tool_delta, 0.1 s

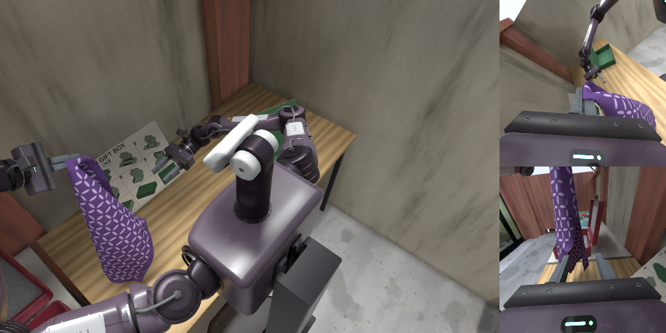R -306 921 721, -63 18 -76, -77 0 64, 50. L -429 623 533, 52 47 71, 31 67 -67, 2. Base. Camera 2073, 1 77 64, 100 -1 0

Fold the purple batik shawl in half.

R500500500 L500500500500500500498
